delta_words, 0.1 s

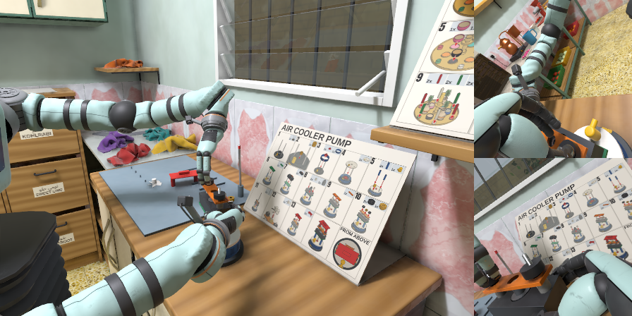R -44 332 616, -38 26 89, 92 0 39, 40, tips 12 17 104, 17 69 106, 2 69 106. L -76 276 685, 0 100 -2, 11 2 99, 26, tips 16 -23 102, 17 -62 105, 3 -62 105. Base. Camera 464, 0 32 95, 100 1 0

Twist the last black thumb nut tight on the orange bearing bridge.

R down 1 near 1 ccw 1 close 15t502537484i499470493m500484496 L right 3 down 10 away 4 tipaway 1 open 33t486533499i500500500m500500500 B500500500
